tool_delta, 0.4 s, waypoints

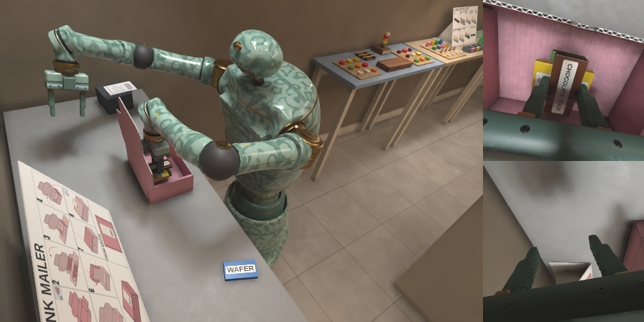R -470 598 808, -4 92 -38, 83 25 51, 70. L -186 728 743, -1 100 1, 52 1 -85, 39. Base. Camera 1636, 9 67 74, 99 -13 0

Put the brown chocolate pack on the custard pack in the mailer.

R500500500 L500501508500500500514 B500500500
